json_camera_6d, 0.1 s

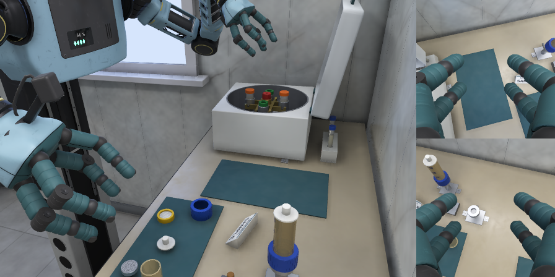R -116 68 376, 77 58 25, -6 46 -89, 60, tips 19 -38 131, 19 38 131, -19 38 131, -19 -38 131. L 134 -237 823, 59 81 -1, -55 40 -73, 45, tips 19 31 131, 19 -31 132, -19 -31 131, -19 31 131. Base. Camera 602, -5 -89 -45
{"right": {"position": [-0.116, 0.068, 0.376], "rotation": [0.630, -0.670, -0.393, -0.063, 0.460, -0.886], "gripper": 0.060, "thumb": [0.019, -0.038, 0.131], "index": [0.019, 0.038, 0.131], "middle": [-0.019, 0.038, 0.131], "ring": [-0.019, -0.038, 0.131]}, "left": {"position": [0.134, -0.237, 0.823], "rotation": [0.587, -0.436, -0.681, -0.551, 0.400, -0.732], "gripper": 0.045, "thumb": [0.019, 0.031, 0.131], "index": [0.019, -0.031, 0.132], "middle": [-0.019, -0.031, 0.131], "ring": [-0.019, 0.031, 0.131]}, "base": [0.000, 0.000, 0.000]}

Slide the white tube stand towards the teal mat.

{"right": {"position": [-0.116, 0.068, 0.376], "rotation": [0.630, -0.670, -0.392, -0.063, 0.459, -0.886], "gripper": 0.060, "thumb": [0.019, -0.038, 0.131], "index": [0.019, 0.038, 0.131], "middle": [-0.019, 0.038, 0.131], "ring": [-0.019, -0.038, 0.131]}, "left": {"position": [0.135, -0.237, 0.823], "rotation": [0.588, -0.437, -0.681, -0.551, 0.400, -0.732], "gripper": 0.045, "thumb": [0.019, 0.031, 0.131], "index": [0.019, -0.031, 0.132], "middle": [-0.019, -0.031, 0.131], "ring": [-0.019, 0.031, 0.132]}, "base": [0.014, 0.012, 0.112]}
